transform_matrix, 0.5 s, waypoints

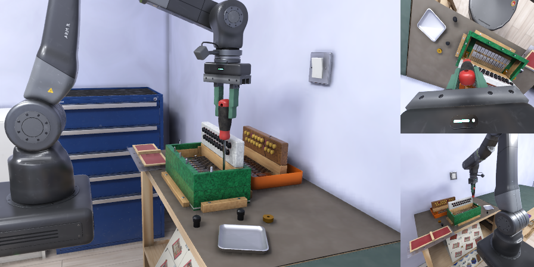R 499 -97 238, 0 0 -100, -50 87 0, 31. Base. Camera 161 -893 387, 32 92 -23, 95 -32 1
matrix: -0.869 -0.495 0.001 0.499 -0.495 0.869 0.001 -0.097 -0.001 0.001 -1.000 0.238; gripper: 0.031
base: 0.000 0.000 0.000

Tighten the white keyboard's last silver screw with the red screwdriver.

matrix: 0.006 -1.000 -0.001 0.497 -1.000 -0.006 0.008 -0.098 -0.008 0.001 -1.000 0.239; gripper: 0.022
